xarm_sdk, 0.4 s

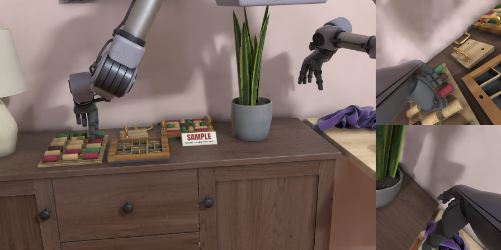R 301 -329 185, 0 1 -100, 100 0 0, 96, tips 15 -12 123, 26 105 124, 5 106 125, -16 106 122, -40 102 103. L 424 447 54, 0 2 -100, -99 14 1, 33, tips 15 -23 124, 23 -71 125, 5 -72 125, -11 -40 66, -27 -38 59. Base. Camera -1003 505 499, 92 -26 -29, -28 -96 -3
right.set_servo_cartesian([301.2, -328.5, 185.5, 179.8, -0.8, 90.1])
right.set_gripper_position(850)
right.move_thumb(15.0, -12.0, 123.1)
right.move_index(25.9, 105.4, 124.4)
right.move_middle(5.0, 106.3, 125.3)
right.move_ring(-16.1, 106.2, 121.7)
right.move_little(-39.7, 102.0, 103.2)
left.set_servo_cartesian([424.3, 447.0, 53.5, 179.6, 1.2, -98.0])
left.set_gripper_position(296)
left.move_thumb(15.3, -23.0, 124.5)
left.move_index(22.7, -71.3, 125.1)
left.move_middle(5.0, -71.5, 125.2)
left.move_ring(-11.3, -39.8, 65.8)
left.move_little(-27.0, -37.6, 59.3)
base.move(0.0, 0.0, 0.0)

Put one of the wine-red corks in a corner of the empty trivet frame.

right.set_servo_cartesian([301.0, -328.5, 185.4, 179.9, -0.9, 90.2])
left.set_servo_cartesian([434.3, 441.1, 45.2, 180.0, 0.2, -100.5])
left.set_gripper_position(320)
left.move_thumb(15.3, -20.7, 124.8)
left.move_index(22.6, -72.0, 124.9)
left.move_middle(5.0, -72.3, 125.5)
left.move_ring(-11.4, -39.7, 66.1)
left.move_little(-27.0, -37.5, 59.7)
base.move(-0.1, 0.2, 0.0)
